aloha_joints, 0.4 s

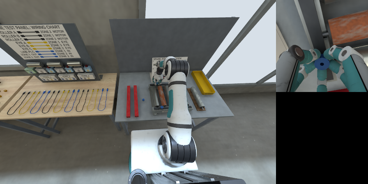R joints 6 57 71 0 52 -118, 718 -72 103, 0 0 -100, -37 93 0, 21, tips 0 -18 147, 17 -5 147, 11 15 146, -11 15 147, -17 -6 146. Torso joints 768. Base. Camera 18 182 886, 60 -3 -80, -6 -100 0
[0.112, 0.992, 1.243, 0.007, 0.904, -2.065, 0.13, 0.000, -0.018, 0.147, 0.017, -0.005, 0.147, 0.011, 0.015, 0.146, -0.011, 0.015, 0.147, -0.017, -0.006, 0.146, 0.768, 0.000, 0.000, 0.000]

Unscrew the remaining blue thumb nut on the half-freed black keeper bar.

[0.111, 0.992, 1.242, 0.006, 0.906, -2.887, 0.04, 0.000, -0.004, 0.139, -0.002, -0.001, 0.135, 0.000, 0.000, 0.136, 0.000, 0.000, 0.137, 0.000, 0.002, 0.136, 0.768, 0.000, 0.000, 0.000]
